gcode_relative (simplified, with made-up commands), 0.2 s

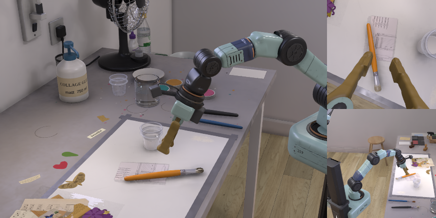R 477 -188 80, 36 -22 -91, -79 -59 -17, 36. Camera 1113 558 671, -57 -68 -45, -76 65 -1

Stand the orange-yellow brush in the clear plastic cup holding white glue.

G91 G1 X23.6 Y2.6 Z-14.6 A-5.4 B3.3 C11.8 S36.0
